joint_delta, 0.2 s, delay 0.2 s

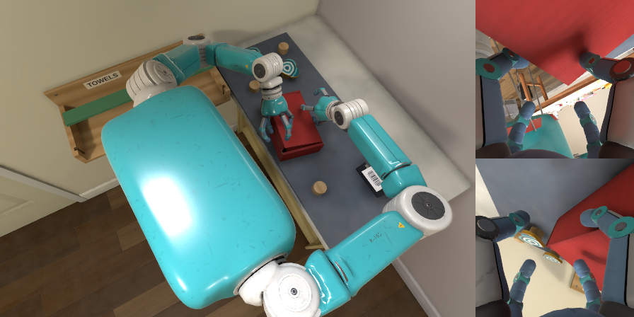R joints 86 26 -84 84 83 -38 -73, 506 95 97, 22 61 -76, -89 44 10, 70, tips 0 -42 123, 42 0 123, 0 41 123, -42 0 123. L joints 43 45 -40 126 -92 75 74, 323 71 115, -14 -65 -75, 99 -6 -12, 70, tips 0 41 123, 42 0 123, 0 -42 123, -42 0 123. Torso joints 427. Base. Camera 5 -165 830, 20 31 -93, 84 -54 1

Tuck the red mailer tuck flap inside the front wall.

R561553518572465459542466t500515498i478500496m500478496r521500496 L474499485499482488486503t500503500i501500500m500500500r500500500 B500500500
